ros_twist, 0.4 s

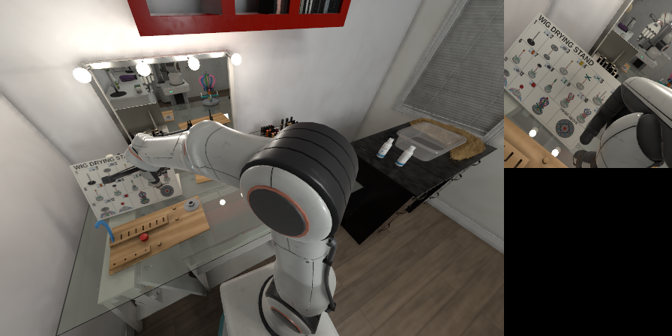R 575 334 283, 7 5 -100, 96 27 9, 1, tips 21 50 177, 23 83 178, 9 62 105, -14 57 94, -30 56 84. Base. Camera 18 130 801, 68 -25 -69, -34 -94 0

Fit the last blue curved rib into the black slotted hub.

twist: {linear: {x: 0.011, y: 0.171, z: -0.062}, angular: {x: -0.01, y: 0.01, z: 0.79}}
gripper: {position: 0.001}
thumb: {thumb_x: 0.000, thumb_y: 0.000, thumb_z: 0.000}
index: {index_x: 0.000, index_y: 0.000, index_z: 0.000}
middle: {middle_x: 0.000, middle_y: 0.000, middle_z: 0.000}
ring: {ring_x: 0.000, ring_y: 0.000, ring_z: 0.000}
little: {little_x: 0.000, little_y: 0.000, little_z: 0.000}
cmd_vel: {linear: {x: 0.000, y: 0.000}, angular: {z: 0.000}}
